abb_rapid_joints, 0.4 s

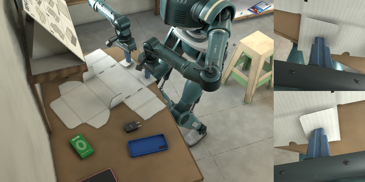R joints 76 35 -86 122 79 -84 86, 346 -64 24, -1 14 -99, 1 -99 -14, 0. L joints 74 39 -85 124 77 -85 84, 345 85 21, 1 -14 -99, 0 -99 14, 0. Torso joints 330. Base. Camera 1095 977 1184, -41 -54 -74, -78 63 -3
T_ROB_R: MoveAbsJ [76.3,34.9,-86.5,121.7,79.3,-84.3,85.7], vmax, fine, tool0;
T_ROB_R: g_MoveTo 0.0;
T_ROB_L: MoveAbsJ [74.2,39.2,-85.0,124.2,77.4,-84.9,84.4], vmax, fine, tool0;
T_ROB_L: g_MoveTo 0.0;
Set_torso [330.0];
Set_base [0.0,0.0,0.0];

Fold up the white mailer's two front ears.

T_ROB_R: MoveAbsJ [79.4,41.3,-82.5,125.1,85.3,-87.2,82.6], vmax, fine, tool0;
T_ROB_L: MoveAbsJ [77.2,45.8,-80.9,127.5,83.5,-87.5,81.0], vmax, fine, tool0;
